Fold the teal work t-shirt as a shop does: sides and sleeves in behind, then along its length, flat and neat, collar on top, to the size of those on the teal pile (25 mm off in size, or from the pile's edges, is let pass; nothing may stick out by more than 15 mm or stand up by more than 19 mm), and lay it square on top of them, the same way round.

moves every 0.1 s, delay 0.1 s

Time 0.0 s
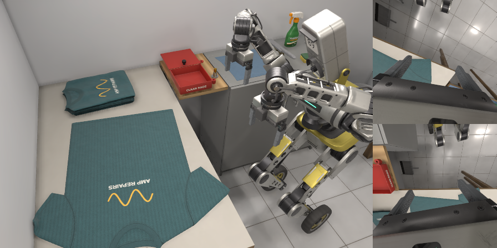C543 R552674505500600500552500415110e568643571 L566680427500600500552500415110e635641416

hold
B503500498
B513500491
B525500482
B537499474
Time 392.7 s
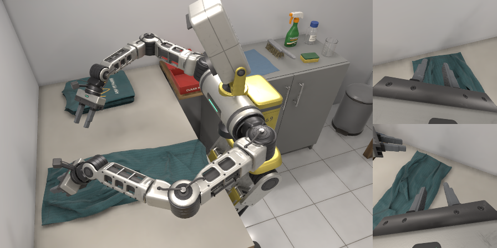C543 R398698460467572439412500548042e459660551 L394706397425563518524501597038e502674356

R516496492501488500500 L544480502498518494500
R516497491501489500500 L543484503498518495500
R516498491501490499500e498496496 L540489504498517495500
R515498492501490499500 L536493504498516495503
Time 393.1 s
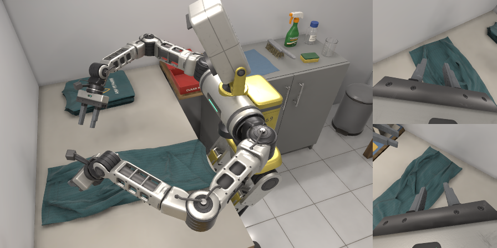C543 R404697456478573435405500532042e458660550 L413698397436569534548501588041e513671346

R513498493501491500500 L530495504498514496500
R511500494501494500500 L523497504499511497500
R508500496501496500500 L516499503499507498500
R505500497500497500500 L509500502499505499500
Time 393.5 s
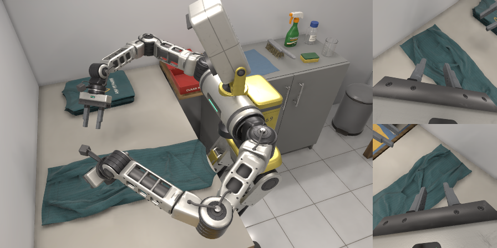C543 R410696453486574434402500521042e457659549 L425697399447574542563500578044e518670343

L504500502
L501500500
hold
hold
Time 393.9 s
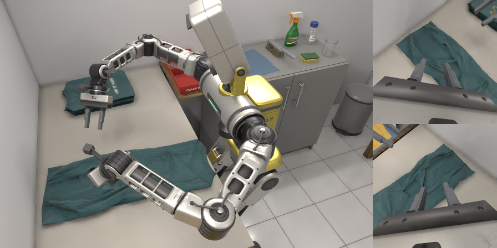C543 R411696453487574434402500519042e457660549 L427697399449574543565501576044e518670343

R498501500500501500503 L498500500500499500500
R496501499500502500505 L496501499501498500504
R492501498499504500500 L492502497501497501500
R489502497499507500509 L488503496501495501505
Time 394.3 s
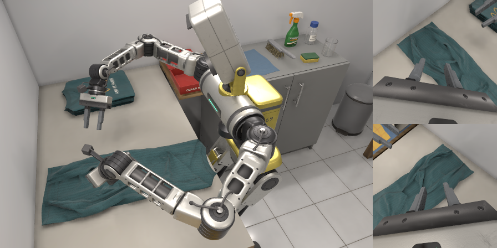C543 R409697452485574434402500522042e457660549 L425697398447573543563500578048e517671343

R485504496498509500500 L483505495502492501500
R480505494498511500514 L479506493502490502505
R476507493498514500500 L475509491502488503500
R474509492497516500505 L472510491502487503504e489501508
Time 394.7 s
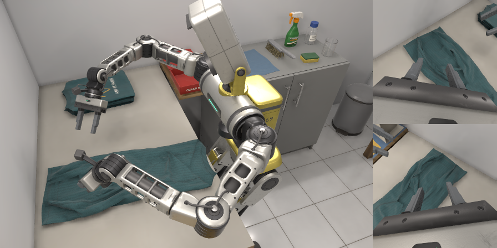C543 R400699450474572436408501539056e455660545 L416700395440571537551499586058e514672346

R473511492497516501500 L471512490502486503500e488501509
R472512493498517501503 L470513490502486504504
R472513492498517501500 L470516489502485503500
R472515491497517501504 L470518489502485503503
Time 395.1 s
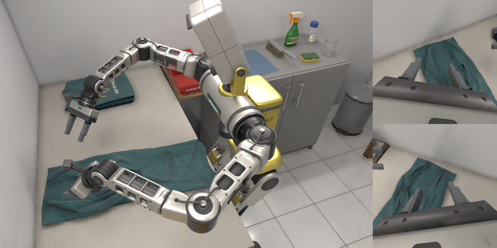C543 R388704446457569442420502560064e452660538 L403706391430567525531498595066e508674350

R473518492498518501500 L471520490501485503500
R473520492498518501500e492502474 L472523490501485502500
R473523491498517501500e492504470 L472525490501485502500
R473527492499517501503e492512467 L472529490500485502503
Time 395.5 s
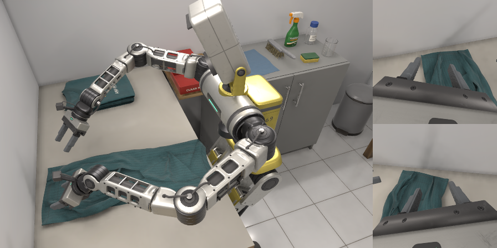C543 R376713443442567453439503579068e448661526 L390716387424564509509497599069e500678359

R475531492499517501500 L474531491500486502500
R477534493499516501500 L478531492500488501500
R482534494499513501500 L483530493500491501500
R487532496500509500500 L488528495500494501500
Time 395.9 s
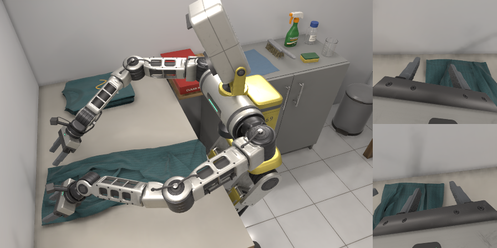C543 R366728439432565466458504591071e446671512 L380729383422562496492496600072e493684372

R492527498500506500500 L494524498500496500500
R496521499 L497518499499497500500
R499514500500501500500 L498512499
R499508500500501500500 L499507500
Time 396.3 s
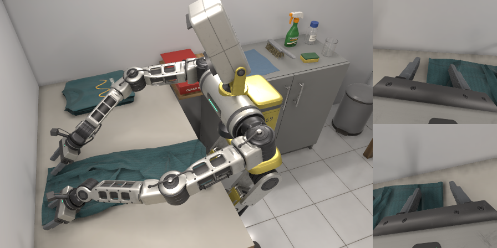C543 R364737439431566470463504593071e447677506 L378737383422562492487497599072e491688379

R500504500
L500502500
hold
hold
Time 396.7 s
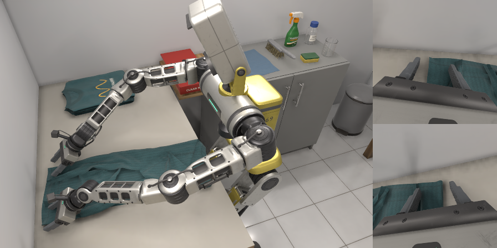C543 R364738439430565471464504593071e447678506 L378738382422562492487497599072e491688380

R500504500500499500500 L500504502500501500503
R500508501500498500500 L500508504500502500503
R500508501 L500507503500501500503
R500505500500500500489 L500504501500500500487
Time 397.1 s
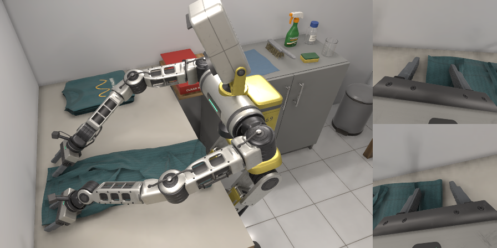C543 R363741439431566469462504593071e447679506 L378741384422562493489497599075e491690381

R501502498 L500502501
R501501497500500500489 L500501503500500500488
R501500496 L500500505
R502500495500500500490 L499500505500500500490
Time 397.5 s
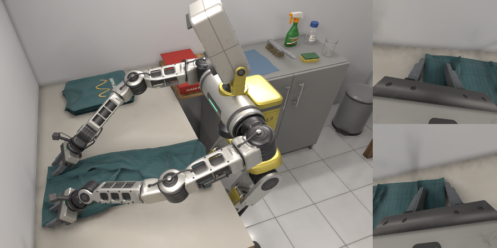C543 R364741438431565469462504593049e447680505 L378741385422562493489497599050e490690382

R503500494500500500490 L499500507
R503500493500500500490 L499500507500500500490
R503500493500500500490 L499500507500500500490
R502500494500500500490 L499500506500500500490
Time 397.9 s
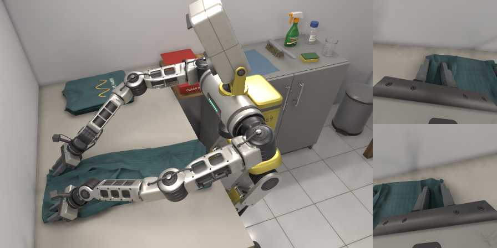C543 R365741435431565469463504593029e447680503 L377741388422562493489497599030e490690383

R502500494500500500490 L499500507500500500490
R502500494500500500490 L499500507500500500490
R503500494500500500490 L499500507500500500490
R503500494500500500495 L499500506500500500495
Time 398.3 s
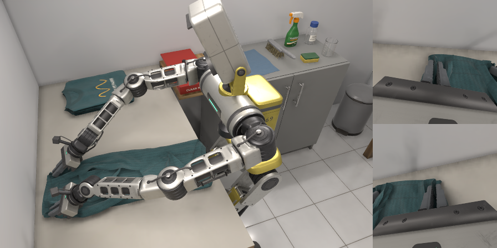C543 R366741432431565470463504593009e448680501 L377741391422562493489497599010e489690385

R502500495 L499500505500500500495
Re500497497 L500501503
hold
R500500499
